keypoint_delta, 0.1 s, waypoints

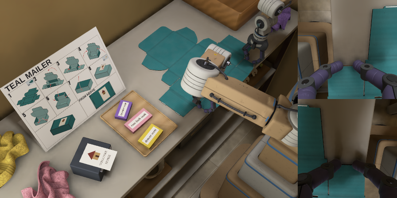R 476 1134 1033, 1 100 2, 74 1 -67, 16, tips 0 -18 146, 0 15 147. L 231 1134 764, -1 100 0, -75 -1 66, 14, tips 0 17 146, 0 -14 147. Base. Camera 1150, 1 81 58, 100 -1 0

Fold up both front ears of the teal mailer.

R504492484503500493495499498t500500500i500502501 L500493497499501505506500495t500501500i500495501 B501500499
